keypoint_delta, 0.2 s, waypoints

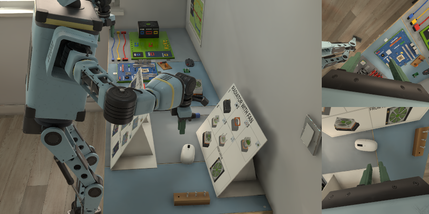R 99 846 1202, 1 100 2, 17 1 -99, 20. L -295 758 1958, 0 100 2, 75 -1 66, 82. Base. Camera 1021, 1 53 85, 100 -2 0

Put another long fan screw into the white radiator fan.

R500500501500499500500499500 L500500501500501500500501500 B497494478
